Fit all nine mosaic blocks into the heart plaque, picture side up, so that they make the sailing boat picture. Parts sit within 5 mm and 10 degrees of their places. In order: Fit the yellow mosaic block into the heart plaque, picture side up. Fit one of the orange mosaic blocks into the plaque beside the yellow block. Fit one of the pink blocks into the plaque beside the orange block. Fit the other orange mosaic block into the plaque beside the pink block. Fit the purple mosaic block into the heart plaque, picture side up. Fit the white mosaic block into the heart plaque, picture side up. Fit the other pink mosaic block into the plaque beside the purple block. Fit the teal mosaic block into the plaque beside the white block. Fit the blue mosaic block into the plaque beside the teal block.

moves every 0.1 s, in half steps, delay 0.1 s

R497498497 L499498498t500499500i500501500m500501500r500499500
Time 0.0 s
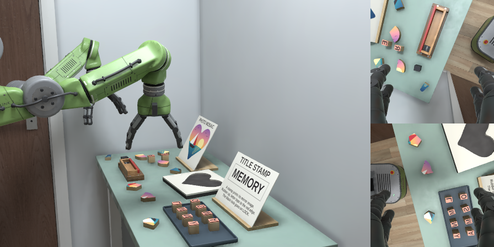C512 R473583583496598519599502510126t518426647i518574647m482574647r482426647e407541540 L422582687521598496421515441126t518574647i518426647m482426647r482574647e362555637

R505498485500502500500 L502506499501514502500t500494500i500506500m500506500r500494500
R515498468501506497500 L508516503504538505500t500488500i500512500m500512500r500488500
R520498455502510495500 L512530508505562507500t500489500i500512500m500512500r500488500
R519498453502510495500 L512540512508580508500t500491500i500511500m500511500r500489500
R518498454502510495500 L509544516508592510500t500494500i500511500m500511500r500489500
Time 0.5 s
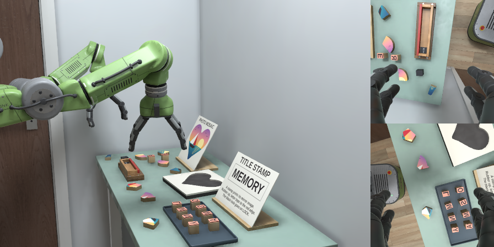C512 R477582576499598520600500505126t518426647i518574647m482574647r482426647e408542537 L424587688515599493405512470107t518562647i518438647m482438647r482562647e364553639

R516496456501510493500 L505544517508596510500t500495500i500511500m500511500r500489500
R514498455501510493500 L502538516506596508500t500495500i500511500m500511500r500489500
R512498456503510492500 L499530513506596508500t500493500i500511500m500511500r500489500
R511496454503510492500 L501520508504598509500t500492500i500511500m500511500r500489500
R510494450502510490500 L502512504501598513500t500491500i500512500m500512500r500488500e530482509
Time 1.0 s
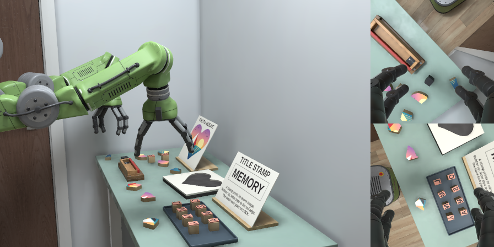C512 R482582565507597522600494496126t518426647i518574647m482574647r482426647e407546531 L424598693499600492417503555082t518553647i518454647m482454647r482546647e370549644

R508494451502508490500 L504502498500598515500t500491500i500512500m500512500r500488500e532490504
R507496449502510490500e497508488 L506496493501598517500t500491500i500512500m500512500r500488500e529498497
R505494450502510490500e486510478 L506488489502598516500t500492500i500510500m500510500r500490500e525496487
R502494447502510488500 L507482486502596516500t500490500i500505500m500505500r500494500e518496480
R499494446500510489500 L506476484504598516500t500488500i500504500m500504500r500496500e508498473
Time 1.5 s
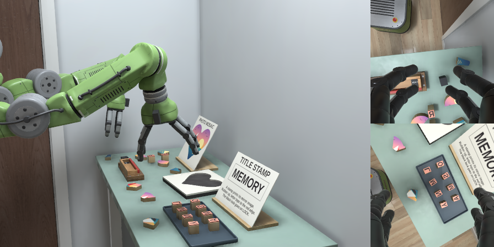C512 R484581553518596524598485487126t518426647i518574647m482574647r482426647e403550525 L426598692480598502492496600052t518539647i518471647m482471647r482529647e377546643

R497494447501510491500e494506490 L506470484505598513500t500498499i500503499m500503499r500497499e500506468
R495494446502510490500e483516479 L508466482505598511500t500490497i500518495m500518495r500483495
R495494446502512488500 L509464479505596511500t500496500i500501500m500501500r500499500
R492492445500512489500 L508460477506596508500t500490498i500511497m500511497r500489497
R491492443501512491500 L509456475505596507500t500499501i500492502m500492502r500508502
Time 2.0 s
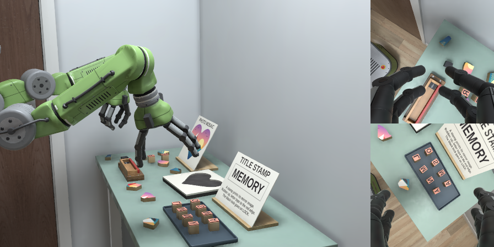C512 R485579538529593522594476477126t518426647i518574647m482574647r482426647e398555519 L429590689482595525573496568031t518527646i518480645m482480645r482520645e375545635

R489492442501512491500 L510460472505596507500
R490492439499512492500 L510466472505598507500
R487494438499514492500 L511476474504598505500
R487494438499514492500 L511488474503598503500
R485494439500514494500 L510508472503596503500
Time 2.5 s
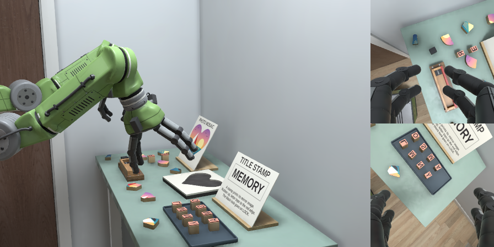C512 R482578521540590518588468465126t518426647i518574647m482574647r482426647e391561512 L433581681510593535597499476036t518526646i518474646m482474646r482526646e365555626

R485492439500514494500 L511530474504596500500
R485494439500514496500 L512550476505588496500
R485496439498514496500 L510564478504580494500
R485498443498512496500 L506566484504560494500
R487496447499512498500e486498486 L502558490502538495500
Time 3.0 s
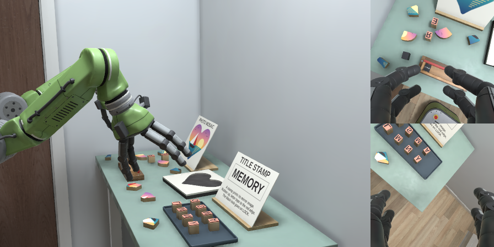C512 R479576506546588513582464455126t518426647i518574647m482574647r482426647e387563508 L437593675533591523557500418036t518526646i518474646m482474646r482526646e356562623

R490498461499510498500 L500538496501520497500
L499516498500508500500
R497500497 L497504499500502500500
hold
hold
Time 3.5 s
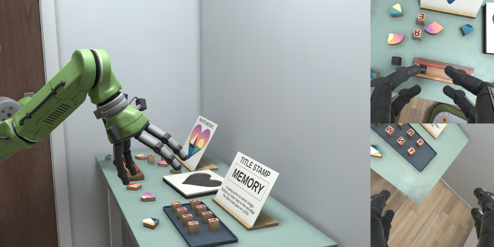C512 R478576499547588510579463451126t518426647i518574647m482574647r482426647e385563506 L437599674537591519546500411036t518526646i518474646m482474646r482526646e353566621

hold
hold
R496498500 L497496499
hold
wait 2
B503502500
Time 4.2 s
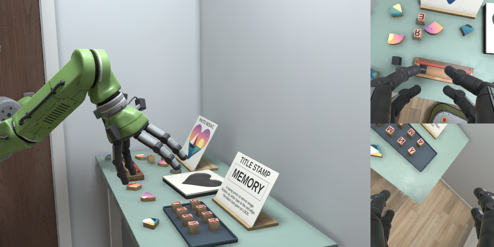C512 R477576499547588510579463451126t518426647i518574647m482574647r482426647e385563506 L437599674537591520546500411036t518526646i518474646m482474646r482526646e353566621

B511508500
L499500503 B523517500
R505500507 B533525500
B542531500
B547535500
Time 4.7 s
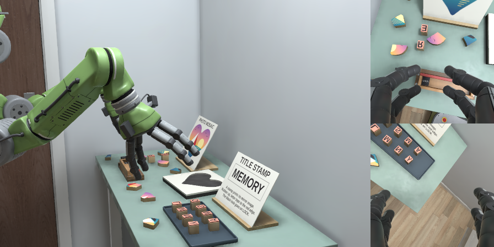C512 R489576510547587510579463451126t518426647i518574647m482574647r482426647e397563517 L449599685538590520546500411036t518526646i518474646m482474646r482526646e365566632

B550537500
B549537500
R494496496500500500500 B546534500
B540530500
B532524500
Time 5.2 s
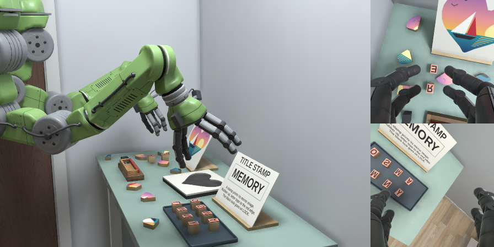C512 R512576530547588510579463451126t518426647i518574647m482574647r482426647e416563535 L471599705537591519546500411036t518526646i518474646m482474646r482526646e384566649

B522516500
B511508500
R492498490
hold
hold
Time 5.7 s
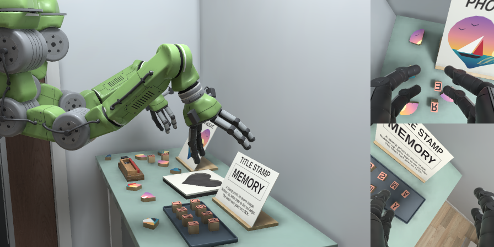C512 R518576536547588510579463451126t518426647i518574647m482574647r482426647e425563543 L478599711538591520546500411036t518526646i518474646m482474646r482526646e393566658

hold
hold
hold
hold
hold
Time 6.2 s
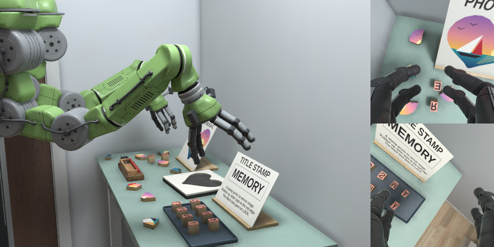C512 R519576536547588510579463451126t518426647i518574647m482574647r482426647e426563543 L478599711537591519546500411036t518526646i518474646m482474646r482526646e394566658

hold
hold
R500502500 L500502500
R500514500e502514499 L500514500e503514501
R498528501e502530499 L498530501e500530500
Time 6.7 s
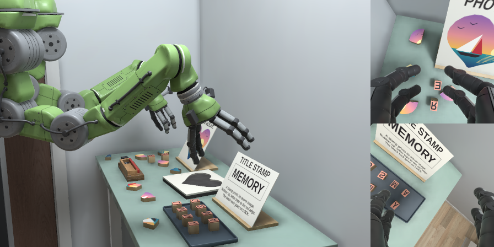C512 R519576536547588510579463451126t518426647i518574647m482574647r482426647e426563543 L478599711537591520546500411036t518526646i518474646m482474646r482526646e394566658

R498540501e500540500 L497540499e500540500
R498540501e500540500 L497540499e500542500
R497532499e502536499 L497532499e503538501
R497516499e502520499 L498516501
Re502506499
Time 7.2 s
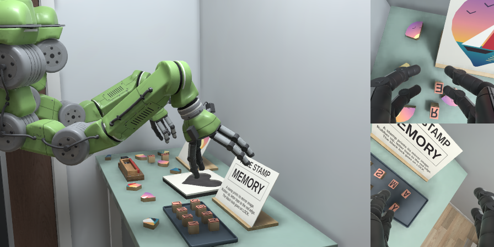C512 R519586536547588510579463451126t518426647i518574647m482574647r482426647e426572543 L478609711537591520546500411036t518526646i518474646m482474646r482526646e393576658

hold
hold
Re500498500 L494504528500494500500e512510512
Re500496500 L491510562500486500500e522514526
L489520593500480500500
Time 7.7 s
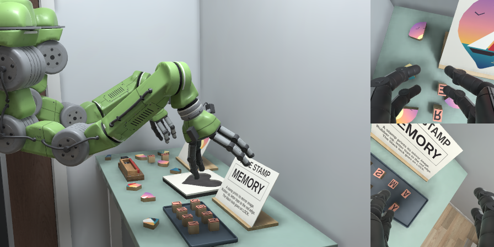C512 R518586536547588510579463451126t518426647i518574647m482574647r482426647e426573543 L477610715537591521549500413036t518526646i518474646m482474646r482526646e394577659

L489530602500478500500
L491540571500484500500
L493542531
L494528507502498499500
hold
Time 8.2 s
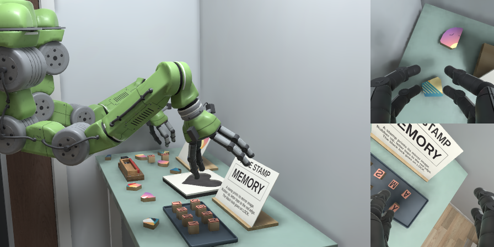C512 R519586536547588510579463451126t518426647i518574647m482574647r482426647e426573543 L476619733533591524559500419036t518526646i518474646m482474646r482526646e399580666

hold
hold
L500500500
hold
L500506500
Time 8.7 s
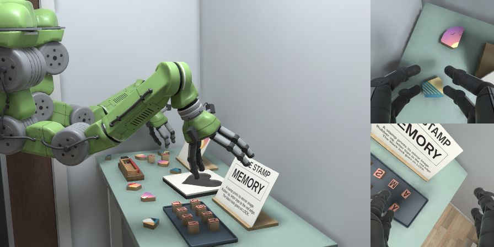C512 R519586536547588510579463451126t518426647i518574647m482574647r482426647e426573543 L476620733534591525559500420036t518526646i518474646m482474646r482526646e399580666

L498520501
L497526499
L499522498
L499512498
L498506501
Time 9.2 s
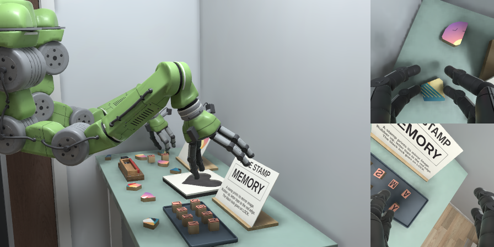C512 R519586536547588510579463451126t518426647i518574647m482574647r482426647e426573543 L476625733534591525559500420036t518526646i518474646m482474646r482526646e399582666

L498500501
hold
hold
Lm500507500r500493500
hold
hold
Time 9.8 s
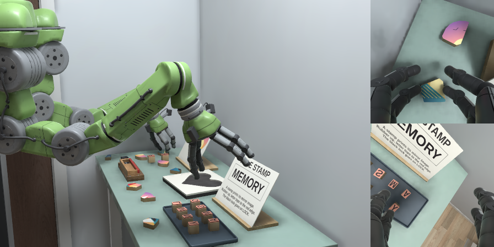C512 R519586536547588510579463451126t518426647i518574647m482574647r482426647e426573543 L476625733534591525559500420036t518526646i518474646m482476647r482524647e399582666

Lm500506500r500493500
Lm500508499r500491499
Lm500510498r500489498
Lm500512497r500487497
Lm500514496r500485495
Lm500516494r500483494
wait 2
L498500501
hold
L498498501
L497496499
L497490499
L499480498
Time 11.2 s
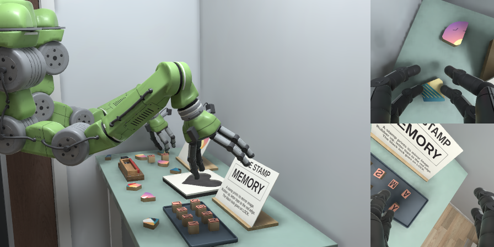C512 R519586536547588510579463451126t518426647i518574647m482574647r482426647e426573543 L476624733534591525560500420036t518526646i518474646m482478648r482522648e399582666

L500456494
L501434482500498500500
L501420456500494500500
L504418427500494500500
L510430405500494500500
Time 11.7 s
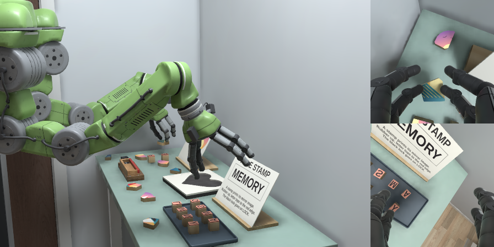C512 R519586536547588510579463451126t518426647i518574647m482574647r482426647e426573543 L476610726533591526562500421036t518526646i518474646m482478648r482522648e399578664

L517446391500494500500
L526462385500494500500
L532472385500494500500
L537478385499496498500
L538478384501496497500
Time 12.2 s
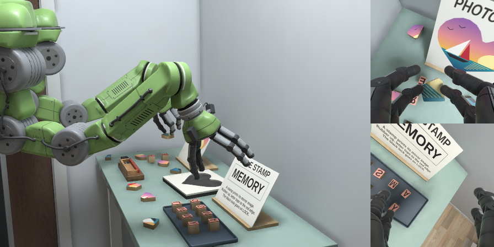C512 R519586536547588510579463451126t518426647i518574647m482574647r482426647e426573543 L483598698532590529566501425036t518526646i518474646m482478648r482522648e397575656

L541478385501494497500
L542478387501492497500
L544478388501490497500
L547478389500488496500
L548480391500486496500
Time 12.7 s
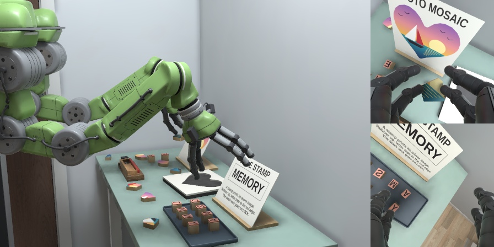C512 R519586536547588510579463451126t518426647i518574647m482574647r482426647e426573543 L495592668532589534571501430036t518526646i518474646m482478648r482522648e404572649

L546484392501484497500
L543496389500480500500
L538512393496478502500
L531530403494478502500
L522544417493480503500
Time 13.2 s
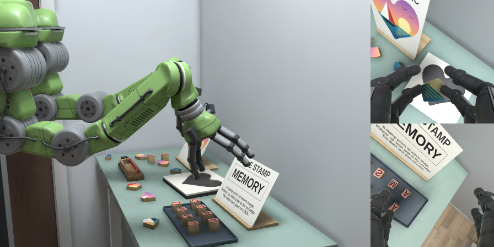C512 R519586536547588510579463451126t518426647i518574647m482574647r482426647e426573543 L507592639525589539583501444036t518526646i518474646m482478648r482522648e421565637

L511548443492486501500
L505544470494492500500
L501526491
L499508498
L498500501
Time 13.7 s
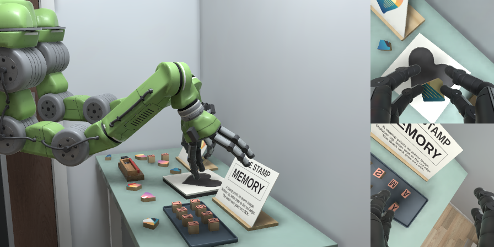C512 R519586536547588510579463451126t518426647i518574647m482574647r482426647e425573543 L509602628520590538588501453036t518526646i518474646m482478648r482522648e428566631

hold
hold
hold
L498498505
hold
hold
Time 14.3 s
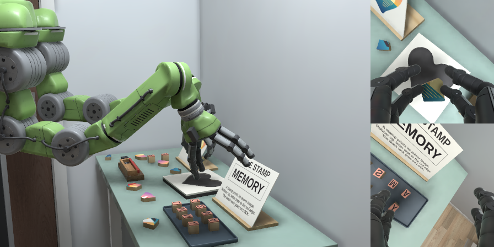C512 R519586536547588510579463451126t518426647i518574647m482574647r482426647e425573543 L510602628520591537588500452036t518526646i518474646m482478648r482522648e427566631

L499500503
hold
hold
L496532502500498500500
L496564502
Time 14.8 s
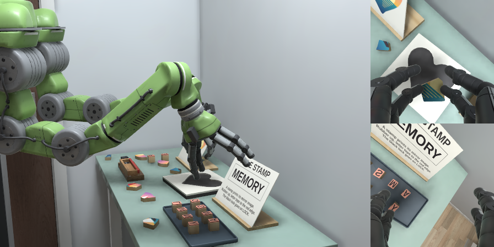C512 R519586536547588510579463451126t518426647i518574647m482574647r482426647e425573543 L510602628520591537588500452036t518526646i518474646m482478648r482522648e427566631

L496574502500498500500
L498558501
L498532501
L498510501
hold
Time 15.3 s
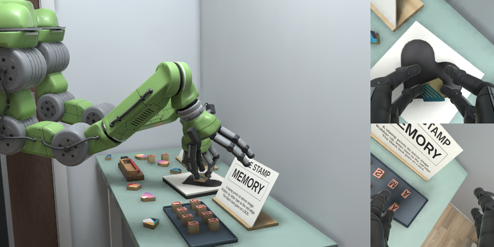C512 R519586536547588510579463451126t518426647i518574647m482574647r482426647e425573543 L510617628519590538589501454036t518526646i518474646m482478648r482522648e426574631

L496498502
hold
L498506501
L499512503
L499516503
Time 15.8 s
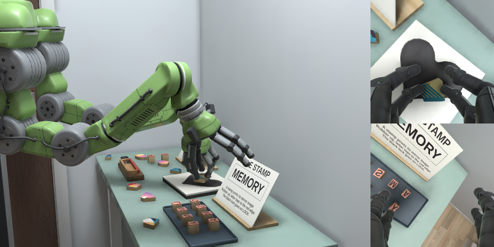C512 R519586536547588510579463451126t518426647i518574647m482574647r482426647e425573543 L509618628519591538589500454036t518526646i518474646m482478648r482522648e426574632

L498514501
L496510500
L497506499
hold
L498500501
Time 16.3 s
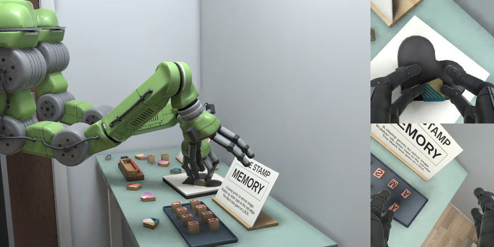C512 R519586536547588510579463451126t518426647i518574647m482574647r482426647e425573543 L510621628519590538589500454036t518526646i518474646m482478648r482522648e426576632

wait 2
Lm500495500r500505500
Lm500492500r500508500
Lm500490500r500511500
Lm500495500r500505500
Lm500501499r500499499
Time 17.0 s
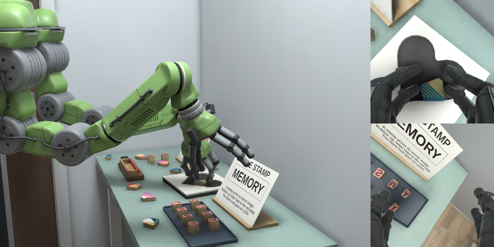C512 R519586536547588510579463451126t518426647i518574647m482574647r482426647e425573543 L509621628520591538589500454036t518526646i518474646m482471648r482529648e426576632

Lm500504499
Lr500497499
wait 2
Re502498499 L486472502499510498500i500501500m500502500r500498500e487506505
L470450502500524500500t500491498i500514496m500514496r500486496
L444456502498548501500t500499500i500502500m500502500r500498500
L421474503499568503500t500492498i500512497m500512497r500488497
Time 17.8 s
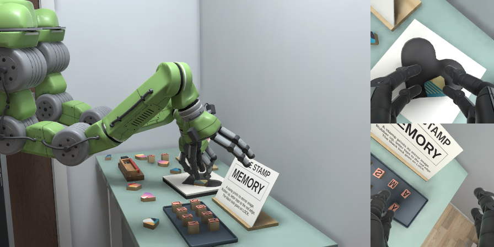C512 R519586536547588510579463451126t518426647i518574647m482574647r482426647e425572543 L506615627524591535582500443026t518522645i518480645m482480645r482520645e418578634

L408488504499578503500t500503501i500495502m500495502r500505502
L408494502499580503500t500502501
L408498502499580503500
L405500501500580504500
L400504500500578504500
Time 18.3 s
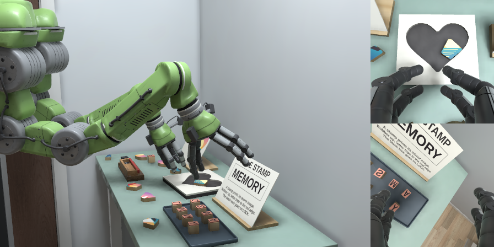C512 R518586536547588510579463451126t518426647i518574647m482574647r482426647e426572543 L482613627540591510524500403030t518523646i518477647m482477647r482523647e388584647

L400506499500576504500
L402510500500570504500
L413514499500562504500
L437526500502544504500
L463536500501526502500
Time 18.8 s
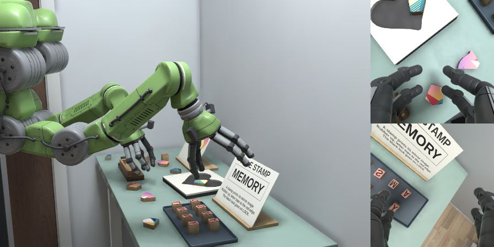C512 R518586536547588510579463451126t518426647i518574647m482574647r482426647e426572543 L460614626536592487467500406031t518524646i518477647m482477647r482524647e367583653

L483526501
hold
hold
hold
hold
hold
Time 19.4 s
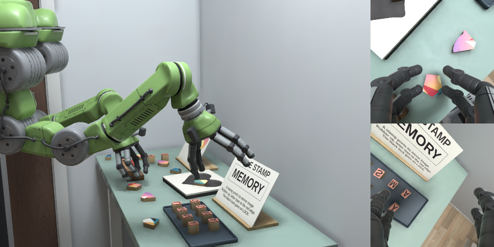C512 R519586536547588510579463451126t518426647i518574647m482574647r482426647e426572543 L455619625534593484456500410031t518524646i518477647m482476647r482524647e362583654

L497500499
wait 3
L497514499500502500500
L497528499
L498528501500502500500
L498520501
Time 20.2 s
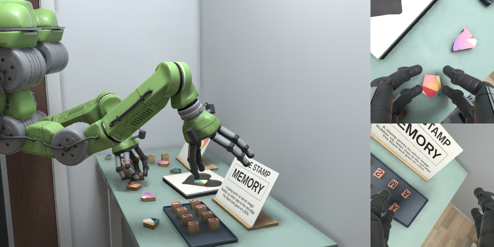C512 R519586536547588510579463451126t518426647i518574647m482574647r482426647e426572543 L455622625534593483455500410031t518524646i518477647m482476647r482524647e362584654

hold
hold
hold
Lm500507500r500493500
hold
hold
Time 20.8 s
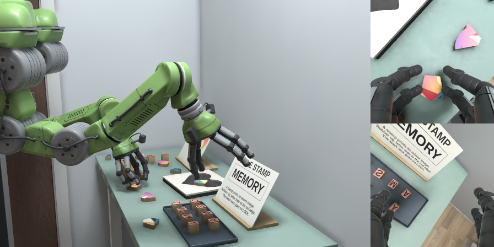C512 R519586536547588510579463451126t518426647i518574647m482574647r482426647e426572543 L455625625533593483455500411031t518524646i518477647m482477647r482523647e361585654

Lm500505499r500494499
Lm500508498r500491498
Lm500511497r500488497
Lm500514496r500485496
Lm500517495r500482494
Lm500518494r500481493
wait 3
L498500501
L498498501
L498496501
L500490500
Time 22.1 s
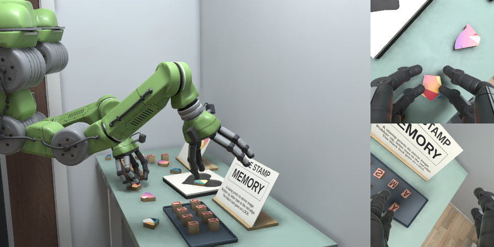C512 R519586536547588510579463451126t518426647i518574647m482574647r482426647e426572543 L455625625533593483455500411031t518524646i518477647m482480648r482519648e361585654

L500482500
L503458503500498500500
L514434507500496500500
L541422515500490500500
L569420525499482498500
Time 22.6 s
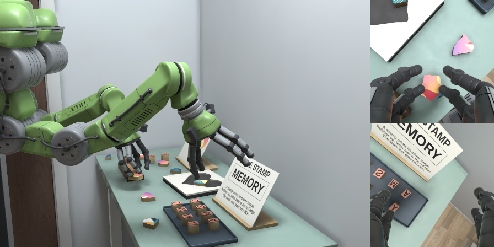C512 R518586536547588510579463451126t518426647i518574647m482574647r482426647e426572543 L457614626534593484457500410031t518524646i518477647m482480648r482519648e364583653

L591430527498482496500
L604448521498484494500
L614468518500486496500
L618486513501488497500
L618508507501492502500
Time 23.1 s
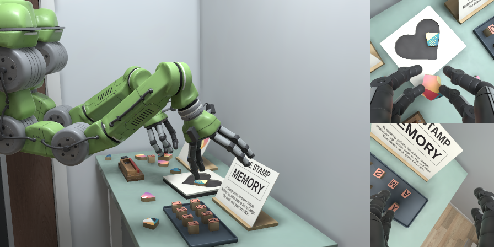C512 R519586536547588510579463451126t518426647i518574647m482574647r482426647e426573543 L484601632538592488471500404031t518524646i518477647m482480648r482519648e389578648

L614530504502494504500
L597550499
L576562494
L545562494
L522552495
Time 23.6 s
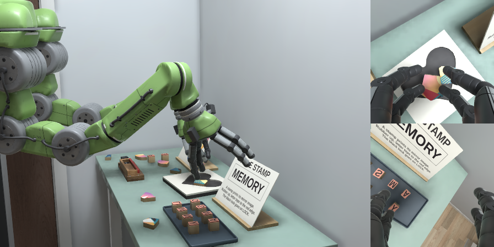C512 R519586536547588510579463451126t518426647i518574647m482574647r482426647e425573543 L510611633535593490474500403031t518524646i518477647m482480648r482519648e414576646

L506532498
hold
hold
hold
L498504501
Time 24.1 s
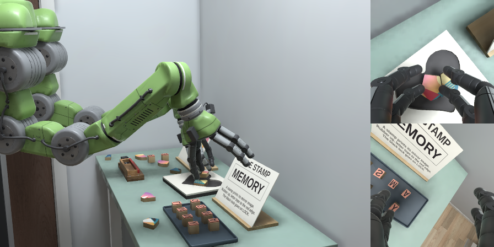C512 R518586536547588510579463451126t518426647i518574647m482574647r482426647e425573543 L512617632536593490474500403031t518524646i518477647m482480648r482519648e415579646

L498508501
L498512501
L497512499
L497510499
L497506499
